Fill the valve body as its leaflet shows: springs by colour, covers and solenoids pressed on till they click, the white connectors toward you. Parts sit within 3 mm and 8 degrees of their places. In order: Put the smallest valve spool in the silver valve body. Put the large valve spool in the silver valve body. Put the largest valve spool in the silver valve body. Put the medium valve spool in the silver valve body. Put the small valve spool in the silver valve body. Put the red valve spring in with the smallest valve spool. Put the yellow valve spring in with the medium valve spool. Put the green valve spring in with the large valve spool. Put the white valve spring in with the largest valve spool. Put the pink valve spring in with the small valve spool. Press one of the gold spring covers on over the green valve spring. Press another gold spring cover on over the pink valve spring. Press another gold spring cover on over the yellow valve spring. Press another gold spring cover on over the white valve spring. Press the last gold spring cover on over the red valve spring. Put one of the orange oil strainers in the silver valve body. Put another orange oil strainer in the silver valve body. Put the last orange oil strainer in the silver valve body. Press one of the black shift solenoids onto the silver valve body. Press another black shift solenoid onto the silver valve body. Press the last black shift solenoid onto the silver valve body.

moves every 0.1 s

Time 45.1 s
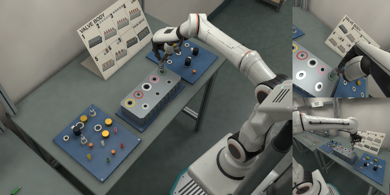C554 R515756494498600502418498557000t521556676i523578678m510564589r486560580l469559573e602687391

R469494462500504501500
R470501463499503501500
R474513470499502501500
R481523478500502501500
R491526488
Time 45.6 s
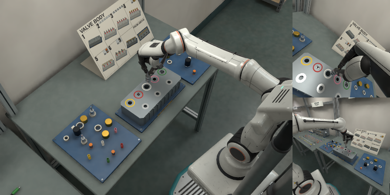C554 R500760476498600502421497562000t521556676i523578678m510564589r486560580l469559573e606687388

R497521495
R501512500
hold
hold
hold
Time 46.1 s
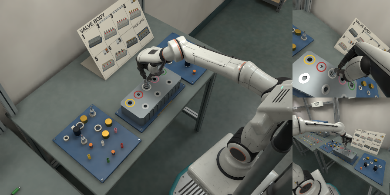C554 R499766475497600502422497562000t521556676i523578678m510564589r486560580l469559573e605687389

R501499500500501500500
hold
hold
R501499500500501501500
R501500500
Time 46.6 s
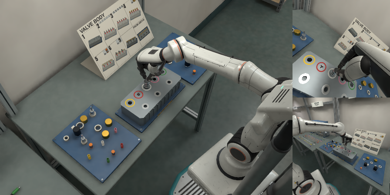C554 R499766475497600502422496563000t521556676i523578678m510564589r486560580l469559573e605687388

R501502500501500501500
R501503500
R501504500
hold
R501501500
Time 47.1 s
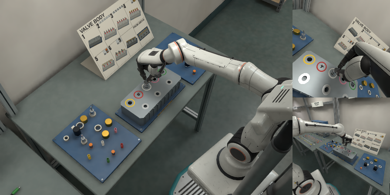C554 R499768475496600503422495563000t521556676i523578678m510564589r486560580l469559573e606687388

hold
hold
hold
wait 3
R501499501
Rt502513496r500501499
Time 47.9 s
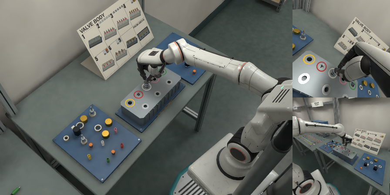C554 R499768475496600503422495563000t521556676i523578678m510564589r486560580l469559573e606687388

hold
hold
R501503499
R501508499
R501513500
R501516500
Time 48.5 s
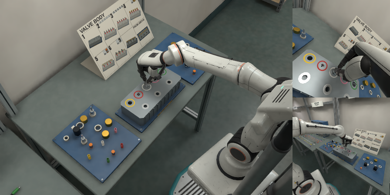C554 R499772476496600503422495563000t521556676i523578678m510564589r486561580l469559572e605687389

R501516500
R501514500
R501510500
R501506500
hold
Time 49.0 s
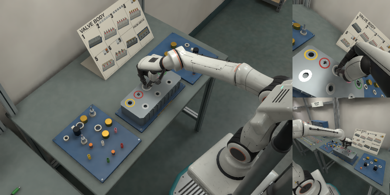C554 R499778476496600503422495563000t521555676i523578678m510564589r486561580l469559572e604687390

hold
hold
Rt501507498i501493498
Rt499500500i500499500
Rt500499500i500501500
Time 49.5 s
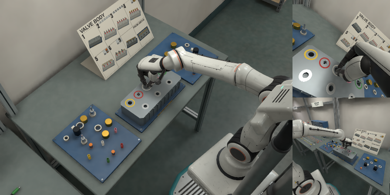C554 R499779476496600503422495563000t521554677i523579678m510564589r486561580l469559572e604687390

Rt500498500i500501500
Ri500502500
Rt500498500i499503500
Rt501492500i499509500m500499506r500500504l501498503
Rr500498505l501496505
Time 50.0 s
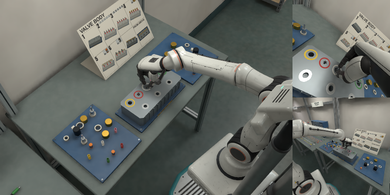C554 R499779476496600503422495563005t521548677i522586678m510563593r486560582l469558574e604687390

Rt500494500i499505500m499499510r500497510l501498507
Rm499500506l500499505
Rt500499500m499502505r500500505
Rm500500503r500500503l500500502
R500494499m500500503r500500503l501500502
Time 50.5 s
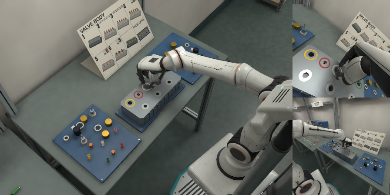C554 R499779476496600503422495563010t521545677i522589678m509563602r486558592l469556581e604687390

R499484499l501500502
R489478495m500500502l501500502
R473479488499500499500m500499502l500500502
R460486482r500499501
R453494480m500500501
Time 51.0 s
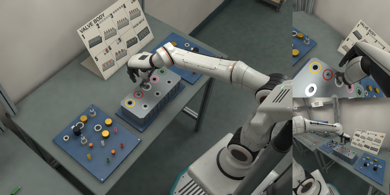C554 R486770470497600502423497563010t521544677i522589678m509562605r486557594l469556584e601687392

R451500479
R451503478499500500500
R452504478499500500500l501500500
R451504478500499500500
R452504478500499500500
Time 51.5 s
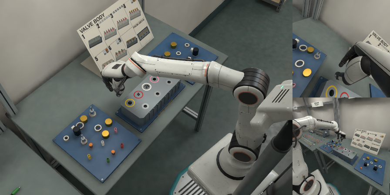C554 R459772458500600502422499563010t521544677i522589678m509562605r486557594l470556584e584689400

R451504478
R452505479499500501500
R456506481
R465509485
R478512490
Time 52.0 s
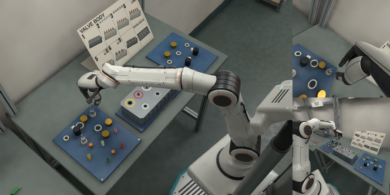C554 R437775448501600501423500563010t521544677i522589678m509562605r486557594l470556584e564696403

R489510494
R497504498500500501500
hold
hold
hold
hold
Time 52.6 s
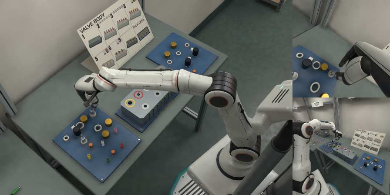C554 R434778446500600501423500563010t521544677i522589678m509562605r486557594l470556584e561697403

hold
R502498501
hold
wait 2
R501504499
R501509498500499500500
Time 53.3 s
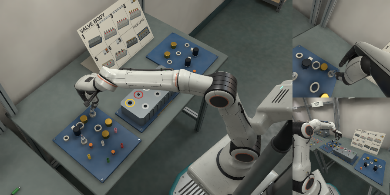C554 R434778446500600501423499563010t521544677i522589678m509562605r486557594l470556584e561697403

R501512498
R502511499
R502509500
R502506500
hold
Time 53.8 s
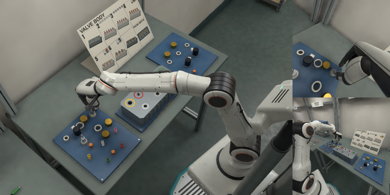C554 R434785446500600501422500563010t521544677i522589678m509562605r486557594l470556584e560698403

R501500500
hold
hold
Rt500503500i500497500
Rt500505500i501495500
Rt500505500i501494500
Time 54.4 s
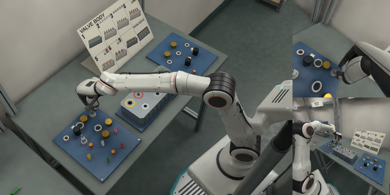C554 R434785446500600501422500563004t521548677i522585678m509562605r486557594l470556584e560698403

Rt500505500i501494500
Rt500504500i500495500
Rt500504500i501494500
Rt500504500i501494500
Rt500502500i500497500
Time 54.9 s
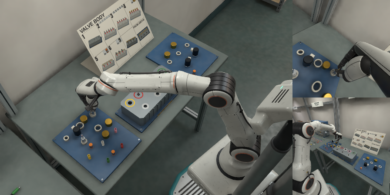C554 R434785446500600501422500562000t522553677i523578679m509562605r486557594l470556584e560698403

R502499500t500505498i500495498m500500499r500500499
Rt501510497i502490496m500500496r500500496l500500496
Rt501514495i502486494m500500495l501500496
Ri502487495m500500495r500500496l501501496
Rt501514495i502486495m500500496r500500496l501501496
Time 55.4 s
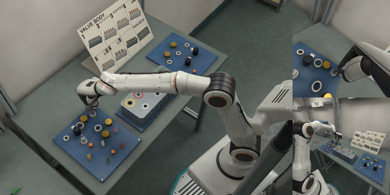C554 R434785446500600501422500563000t521554676i523577678m509562599r486557589l470556580e560698403

Rm500500496r500500496
R501497500t502513496m500500496r500501496l500501497
R501493500m500500496r500501496l500501497
R501488500m500500496r500501496l500501497
R502484500m500500496r499501496l500501497
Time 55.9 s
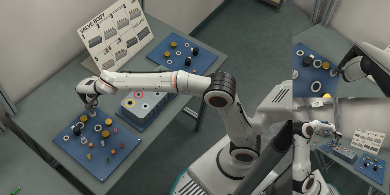C554 R434782446500600501422500562000t521554676i523577678m509563593r486558583l470558574e561697403

R502482500m500501496r499501497
R501482500
R501485500m500501498r500502499l500501499
R501491500
hold
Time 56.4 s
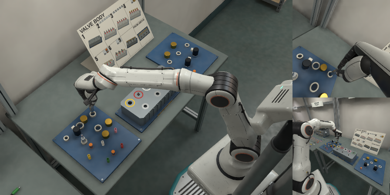C554 R434775446500600501422500563000t521554676i523577678m509564589r486560580l469560572e562697403

Rr499502499
hold
R503497500
R510490500
R520483502
R532479503
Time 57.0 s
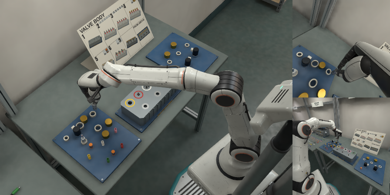C554 R440771447500600501422499563000t521554676i523577678m509564589r485561579l469560572e566695402

R541480504
R545482504501500501500
R548483505
R549484505
R549487505501500499500
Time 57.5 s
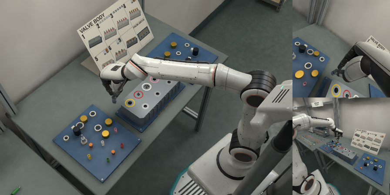C554 R461763449497600502422497563000t521554676i523577678m509564589r485561579l469560572e589688397

R546493504
R542500504
R528508503
R515513502
R505511501
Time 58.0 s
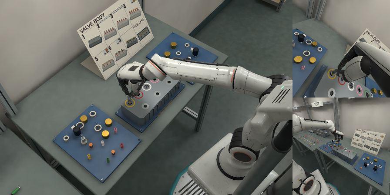C554 R479766451498600503422497562000t521554676i523577678m509564589r485561579l469560572e603687391

hold
R501499500
hold
hold
R501500500500500501500
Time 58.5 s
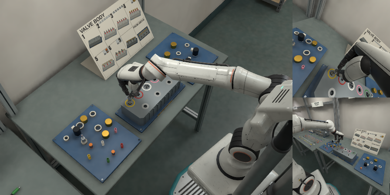C554 R479766451498600503422497562000t521554676i523577678m509564589r485561579l469560572e603687392

R501501499
R502501499
R501502500
R501503500
R501503500
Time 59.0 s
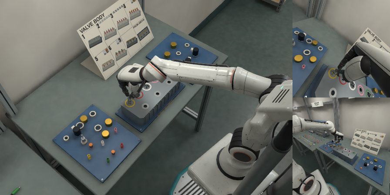C554 R479768451498600503422497563000t521554676i523577678m509564589r485561579l469560572e603687391

R501501500501500501500
hold
hold
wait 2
R501500500
hold
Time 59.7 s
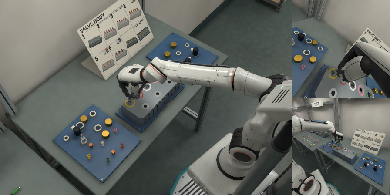C554 R479768451497600504422495563000t521554676i523577678m509564589r485561579l469560572e603687391

R501500500
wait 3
R501503500
R501508500
R501513500
R501516500t503514496
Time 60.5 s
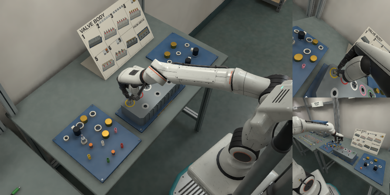C554 R479772451497600504422496562000t521554676i523577678m509564589r485561579l469560572e602687392

R501516500
R501514500
R501510500
R501507500
R501502500
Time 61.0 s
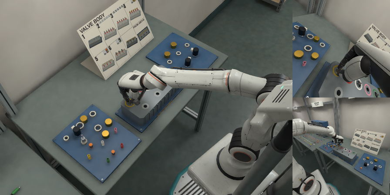C554 R479779451497600504422496562000t522554676i523577678m509564589r485561579l469560572e601687392

hold
hold
hold
R501499500t502510497i502490497
Rt501503499i501497499
Rt500499500i500501500
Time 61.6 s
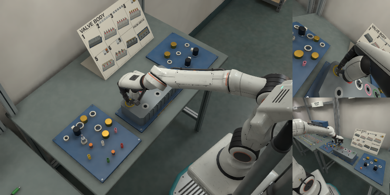C554 R479779451497600504422495562000t522554676i523577679m509564589r485561579l469560572e601687392

Rt500499500
Rt500498500i499501500
Rt500498500i499502500
Rt500495500i499507500m500499502r500499502l500499502
Rt500492500i499510499m500501505l500500504
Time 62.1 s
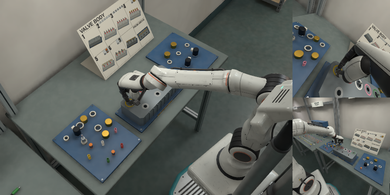C554 R479779451497600504422495562001t521550677i523581678m509564590r485561580l468560573e601687392

Rt500494500m500500507r500497508l501498505
Rm500496508r500498506l502497508
R501498500m499498509l501497506
R499490499m499499507r500500503l500500502
R496483496m500500503r500500503l500500503
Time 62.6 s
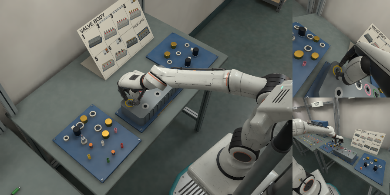C554 R479778451497600503422496563010t521544677i522589678m509561602r486558588l469556581e601687392

R485483487500497500500m500500503r500500503
R473489478499493499500r500500503
R465496472499490499500r500500503l501499501
R463499470499488500500
R462500469499487500500r500499502
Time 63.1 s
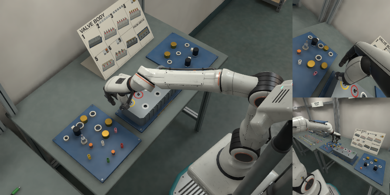C554 R464773439498600503414497551010t521544677i522590678m509561605r486558593l469555585e593687395

R462500469499487500500
R462501469499486500500
R462501469498486501500
R461501469498487501500
R462501469499488501500
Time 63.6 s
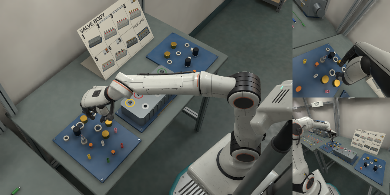C554 R445773423500600501405499530010t521544677i522590678m509561605r486557594l470555584e576691397

R465503471499489501500
R469506475499492501500
R479509482499495501500
R487511489
R495506496
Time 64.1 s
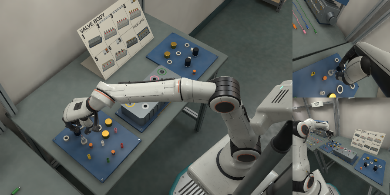C554 R428778409501600501401501515010t521544677i522590678m509561605r486557594l470555584e563696397

hold
R501498500
R501499500
R501500500
R502504500
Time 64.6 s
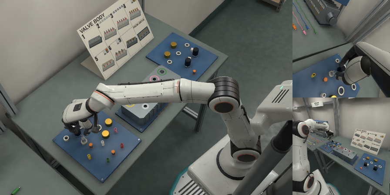C554 R428778409500600500401500516010t521544677i522590678m509561605r486557594l470555584e563696397

R502509500
R501512500
R501512500
R501509500
R501506500
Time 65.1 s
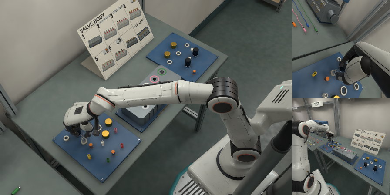C554 R428784409500600500401500516010t521544677i522590678m509561605r486557594l470555584e561696397

R501503500
hold
R502499500
hold
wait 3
R501498500
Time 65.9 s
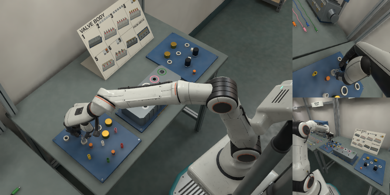C554 R428785409500600500401500516010t521544677i522590678m509561605r486557594l470555584e561696397

hold
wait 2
Rt500505500i500497500
hold
Rt500505500i500497500
Rt500504500i500497500
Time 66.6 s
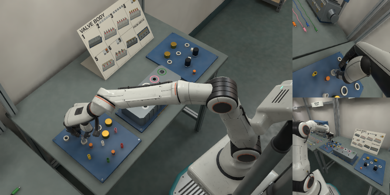C554 R428785409500600500401500516004t522549677i522587678m509561605r486557594l470555584e561696397

Rt500504500i500497500
Rt500504500i500496500
Rt499504500i500496500
Rt499504500i500496500
Rt500505500i501496500
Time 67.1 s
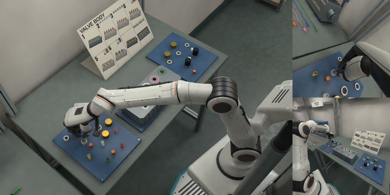C554 R428785409500600500401500516000t521555677i523581678m509561605r486557594l470555584e561696397

Rt500500499i500500501
Rt501505498i501496498m500500499r500501499l501500499
Rt501510496i501490496m500500496r500500496l501501496
Rt501513496i502487495m500499495r500500496
Rm500500495r500500496l501501496
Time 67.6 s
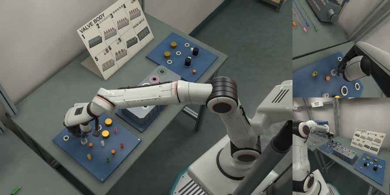C554 R428785409500600500401500516000t521557676i523580678m509561602r486557591l470556581e561697397

Rm500500495r500500496l501501496
Rm500500496r500501496
Rm500500496r500501496l500501497
Rm500500496r500501496l500501497
R501496500t502512496m500500496r500501496l500501497
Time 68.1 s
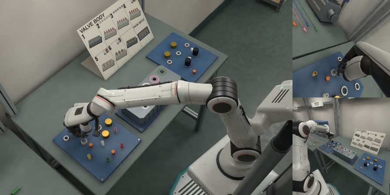C554 R428785409500600500401500516000t521557676i523580678m509562595r486558584l470558576e561696397

R501491500m500500496r500501496l500501497
R501486500
R502483500m500501497r499502498l500501498
R501482500
R501482500m500502498r499502499
